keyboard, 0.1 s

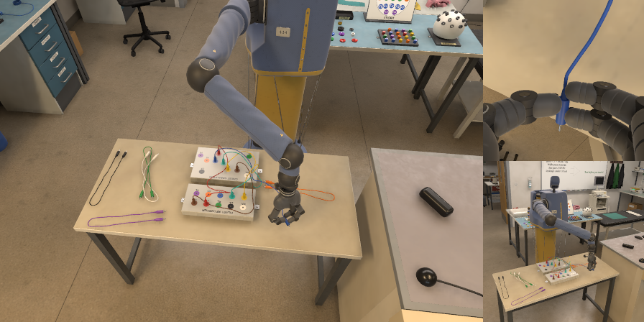R 182 1174 664, 5 99 -12, 92 0 38, 3, tips 0 -13 159, 15 11 160, -15 12 161. Base. Camera 1249, 0 77 64, 100 0 0

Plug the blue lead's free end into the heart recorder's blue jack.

> a14 r17 w7 k1 e3 l2 x3
